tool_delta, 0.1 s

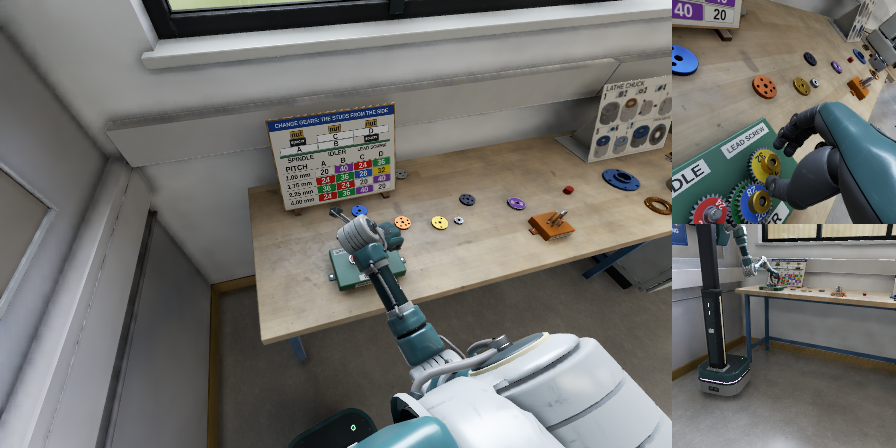R 131 661 439, 7 100 5, 75 -9 65, 29, tips 15 24 124, 24 68 125, 6 68 126, -10 41 64, -21 39 58. Base. Head -25 51. Camera 1600, 0 78 63, 100 0 0

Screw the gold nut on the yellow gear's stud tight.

R499501500501506443499t500500500i500500501m500500500r500500502l500500502 B500500500
